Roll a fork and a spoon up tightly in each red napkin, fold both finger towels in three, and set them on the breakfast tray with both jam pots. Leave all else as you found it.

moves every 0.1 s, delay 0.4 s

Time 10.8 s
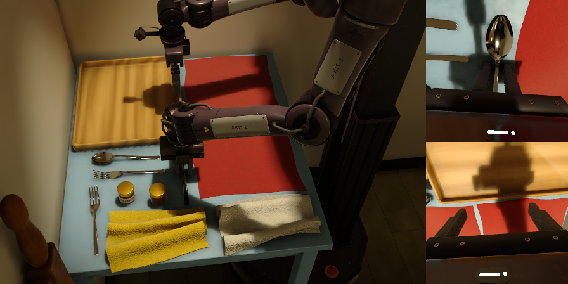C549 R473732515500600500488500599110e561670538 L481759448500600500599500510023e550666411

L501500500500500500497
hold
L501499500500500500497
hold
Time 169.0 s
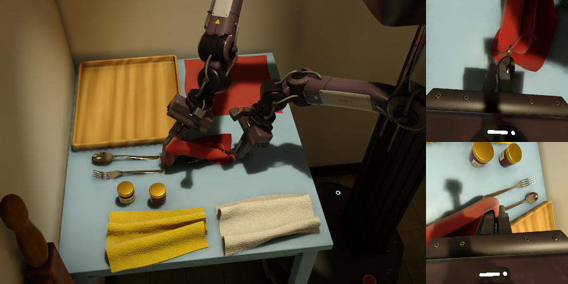C549 R471739455445579473417446513005e522632531 L518757461464592488469500595005e604669424

R496501499501500502500
R495500498501500502500
R495500498501500502500
R495500498501501502500
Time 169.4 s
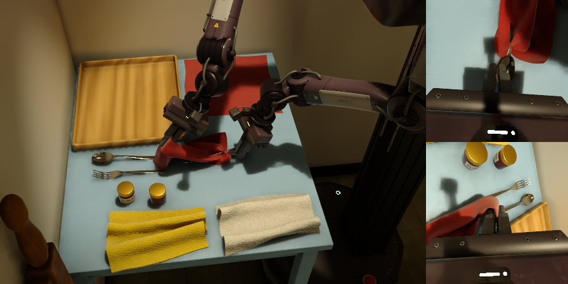C549 R468739454441577475419443514004e522633528 L518757461464593489469500595005e604669424

R496500498500501502500
R497500499500500502500
hold
hold
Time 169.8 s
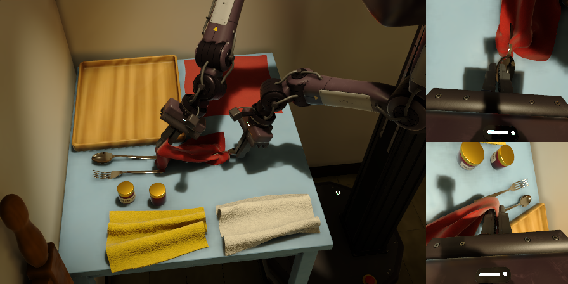C549 R465740454440576476420441513004e523634526 L518757461464592489469500595005e604669424

hold
hold
hold
hold
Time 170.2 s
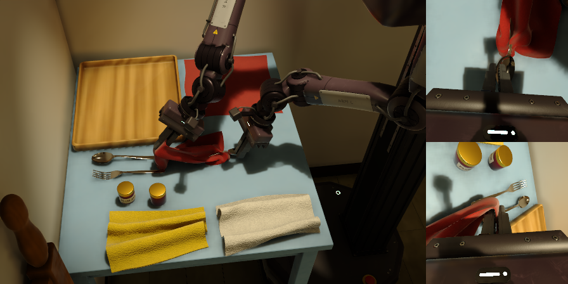C549 R464740453438575476422439512004e524634524 L518757461464592489469500595005e604669424

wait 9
R500499500 L505501500
R500498500 L507500500
R500498499500501501500e500499495 L509499500
R499497500e499498495 L511498501
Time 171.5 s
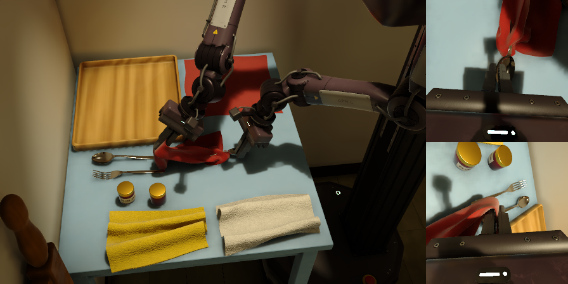C549 R464740453438575476422439513004e524634524 L518757461464593489469500595005e604669424

R498497499 L512499502
R497496499500500501500 L512501502500501499506
R497497499 L511501502
R499498500500500501500 L511501501
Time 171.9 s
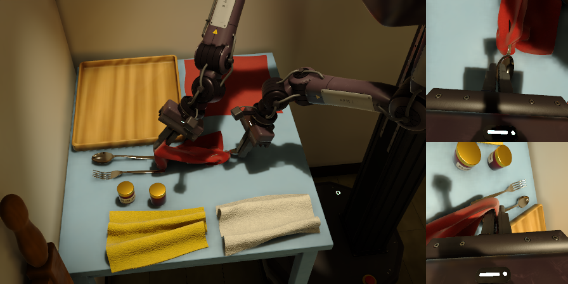C549 R464740453438575477422439513004e523634524 L520756462464592488469500595004e605669423

R500498500 L511501501
R500497500500500501500 L511501501
R499497499 L511501501
R499498500500500501500 L512502501
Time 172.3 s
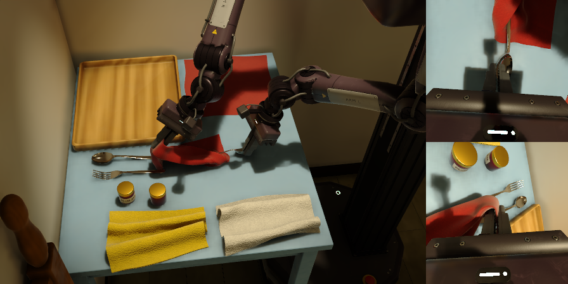C549 R463739453437574477423438513004e523633523 L523755462464593489470499595003e608669422

R498497500 L512501502
R498497500499501502500 L512501502
R498497500 L512501502
R498498500 L513502502
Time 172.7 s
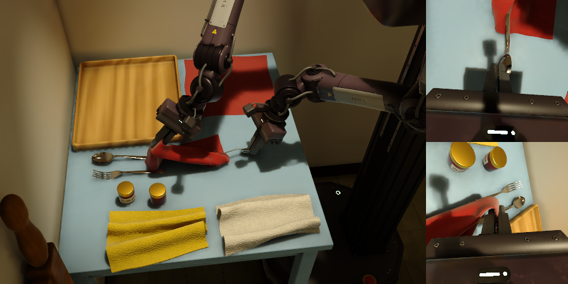C549 R462738453436573477423437513004e523633523 L527755463464593489470499595003e610669422

R498497499500500501500 L513502503
R499497499500500501500 L513501502e501500498
R498497500 L513501502
R497496500500501502500 L513502502
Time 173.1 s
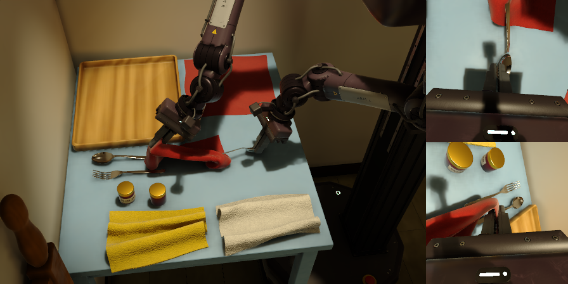C549 R461738453435572477424436514004e523633523 L532755464464592489470499595003e613668421

R496496500 L514502503
R497497500 L514502502
R496497500499501502500 L513502502
R499498499 L509502501
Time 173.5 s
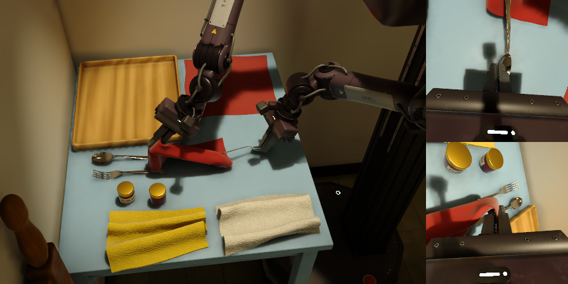C549 R461737453435572477425436513005e523633523 L535755465463592489470499595003e614668420

L506502501
hold
hold
hold
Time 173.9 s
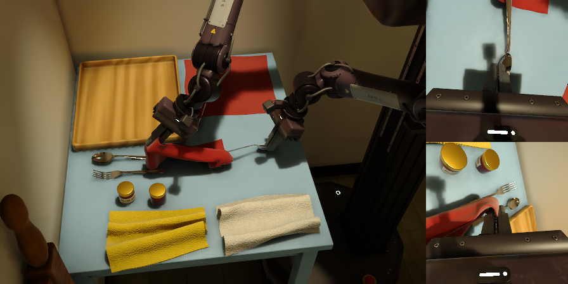C549 R459736452433571477426434514004e523633522 L540755466464592489470499595003e617668420

hold
hold
hold
R498497501 L506502500
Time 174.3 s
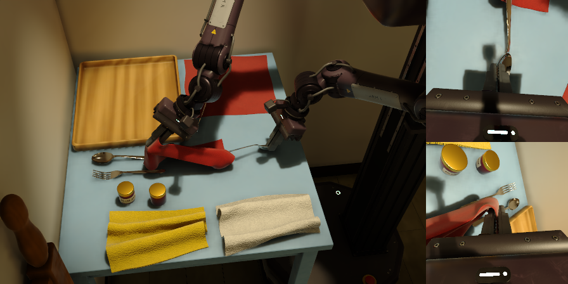C549 R459736452433570477426434514004e523633522 L540755466463592489469499595003e617667420

R496495501500501502500 L507501501
R493493500500501503500 L509501501
R491492499499501504500 L511501502
R490490499499501505500 L513501502
R489489499499502505500 L513501502
R490491500499502504500 L512501502
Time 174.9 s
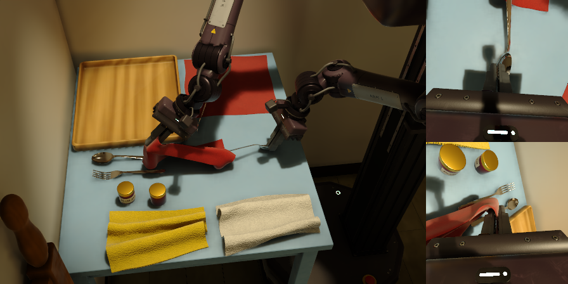C549 R459736452432570477427433514005e523633523 L541755466463592489470499595003e617667420

R491491500499501504500 L511501502
R491491500500501504508 L510501502
R492493500500502503508 L509501501
R497497500500501501508 L506501500
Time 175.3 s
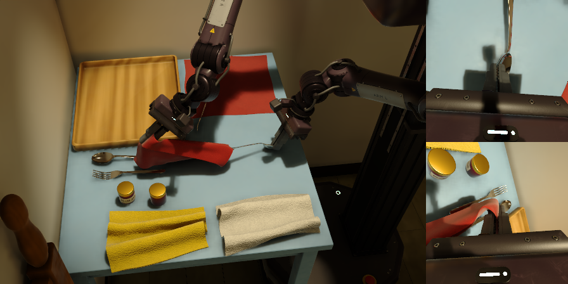C549 R455733452429566477430430515005e522632522 L544755467463592489470500595003e619667420

hold
hold
R501499500
hold
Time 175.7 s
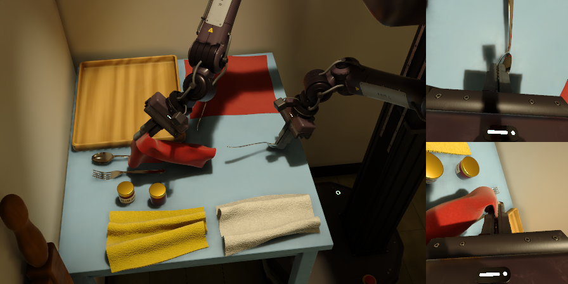C549 R452730452425563478434427517004e522632521 L547755468464593489470500595003e620667420

hold
hold
hold
hold
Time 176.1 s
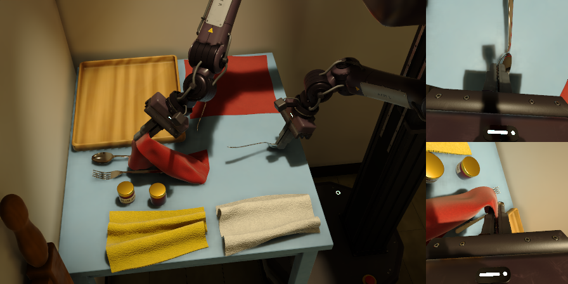C549 R452730452426563478433427517004e522632521 L547755468464593489470500595003e621667420

R502499501
hold
hold
R501499500
